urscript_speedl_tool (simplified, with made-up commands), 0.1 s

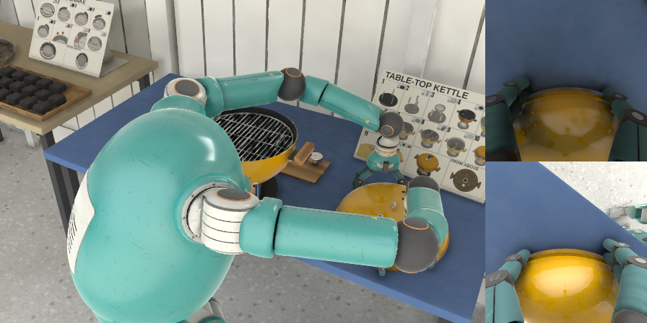R 405 972 937, 0 100 -2, -100 0 -10, 113, tips 0 -65 145, 12 64 146, -12 66 146. L 399 972 1241, 0 100 2, 100 0 -6, 113, tips 0 66 145, 12 -63 146, -12 -65 146. Base. Camera 987, 0 57 82, 100 1 0

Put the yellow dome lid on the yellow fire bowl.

right: speedl(in_tool([-0.004, 0.004, -0.017, 0.00, 0.00, 0.00]), a=5)
right: rq_move(57)
right: set_thumb([0.000, 0.000, 0.000])
right: set_index([0.000, -0.010, -0.007])
right: set_middle([0.000, -0.009, 0.000])
left: speedl(in_tool([0.000, 0.000, 0.000, 0.00, 0.00, 0.00]), a=5)
left: rq_move(57)
left: set_thumb([0.000, -0.019, 0.009])
left: set_index([0.000, 0.012, 0.003])
left: set_middle([0.000, 0.009, -0.001])
set_base([0.000, 0.000, 0.00])
